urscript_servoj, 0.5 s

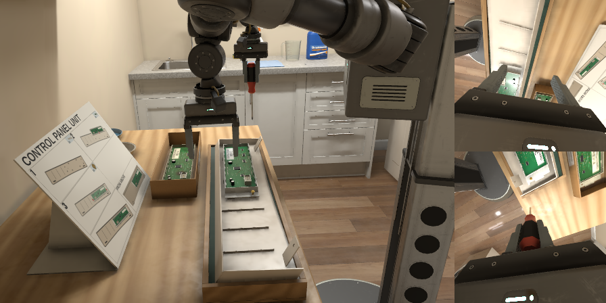R joints 129 25 -123 124 -59 22 -91, 438 -193 270, -1 -1 -100, 100 10 -1, 28. L joints 116 47 -118 129 -73 9 97, 418 309 202, -2 0 -100, 95 30 -1, 91. Torso joints 775. Base. Camera 171 1025 516, 26 -88 -38, -96 -27 -3
servoj([2.2560, 0.4373, -2.1472, 2.1622, -1.0295, 0.3875, -1.5928]) # right
rq_move(190) # right
servoj([2.0241, 0.8129, -2.0538, 2.2471, -1.2752, 0.1645, 1.6904]) # left
rq_move(45) # left
set_torso([0.775])
set_base([0.000, 0.000, 0.0000])

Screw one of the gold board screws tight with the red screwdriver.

servoj([2.2521, 0.2970, -2.1647, 2.0926, -0.9417, 0.4053, -2.5937]) # right
rq_move(255) # right
servoj([2.0224, 0.8099, -2.0540, 2.2464, -1.2752, 0.1627, 1.6930]) # left
set_base([0.000, 0.000, 0.0004])
